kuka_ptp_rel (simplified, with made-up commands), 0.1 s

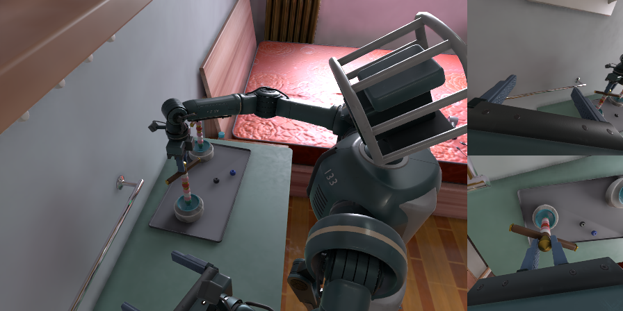R joints 86 11 -75 60 -100 100 36, 571 -65 1029, -1 1 -100, 20 -98 -1, 23. L joints -1 42 59 142 -105 77 -5, 367 394 1237, 98 -16 -14, -19 -97 -16, 110. Torso joints 432. Base. Camera 151 594 1769, 26 -69 -68, -94 -34 0

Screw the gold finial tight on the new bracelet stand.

R: PTP_REL {A1 0.07, A2 -0.08, A3 -0.13, A4 -0.10, A5 0.13, A6 -0.03, A7 -2.37}
R: GRIP(0.1)
L: PTP_REL {A1 -0.01, A2 -0.03, A3 0.01, A4 -0.03, A5 0.01, A6 -0.01, A7 -0.05}
